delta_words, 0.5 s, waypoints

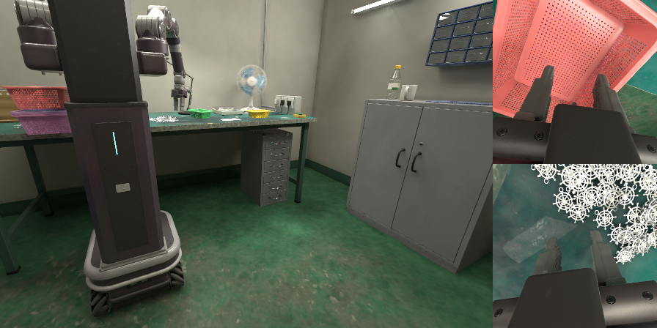R -443 142 1515, -5 98 -18, -90 3 43, 39. L -920 -51 1142, 0 100 0, 79 0 61, 50. Base. Camera 963, 1 32 95, 100 -2 0

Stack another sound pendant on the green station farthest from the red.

R left 93 down 17 near 28 ccw 1 L right 0 B500500500
